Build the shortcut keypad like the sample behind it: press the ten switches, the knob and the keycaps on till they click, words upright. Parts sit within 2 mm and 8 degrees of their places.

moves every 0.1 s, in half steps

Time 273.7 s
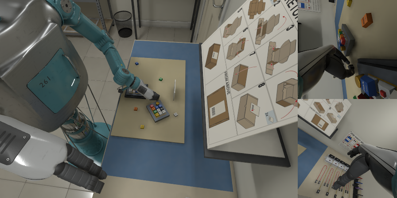C556 R459572265500600500595500469096t515488623i521606624m504606625e382563243 L497698390551575543435500576011t516472624i515435625m506457574e426656453

L506504504496500506500
hold
hold
hold
Lt499496500i500504500
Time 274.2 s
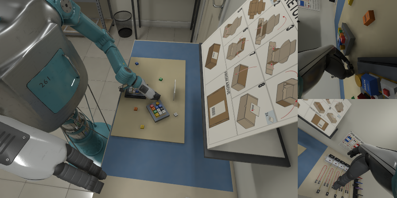C556 R459572265500600500595500469096t515488623i521606624m504606625e382563243 L498699390549577542435500576011t516472624i515435625m506457574e427655453

hold
Li500504500
Lt500497500i500504500
Lt500497500i500504500
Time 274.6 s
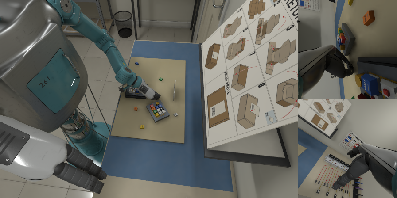C556 R459572265500600500595500469096t515488623i521606624m504606625e382563243 L498699390549577542435500576006t515468624i515439626m506457574e427655453

Lt500499500i500502499
Lt501495499i501505498m500500498
Lt501493498i501507498m500500497
Lt501492498i501507498m500500497
